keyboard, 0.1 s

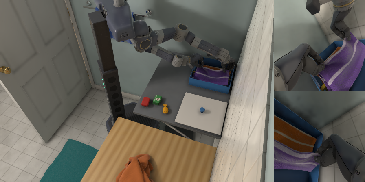R 555 1159 1240, 15 98 -10, 60 -1 80, 3, tips 15 27 124, 20 44 123, 4 45 125, -12 47 122, -28 49 109. L 399 1158 1309, 53 83 15, -69 53 -50, 3, tips 17 -29 124, 21 -46 124, 5 -47 125, -13 -47 122, -28 -49 110. Base. Camera 1275, -5 73 68, 100 7 0

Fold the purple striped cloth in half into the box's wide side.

R> d6 f5 w15 i1 l2 x3 L> d7 f6 w15 e1 j1 x3
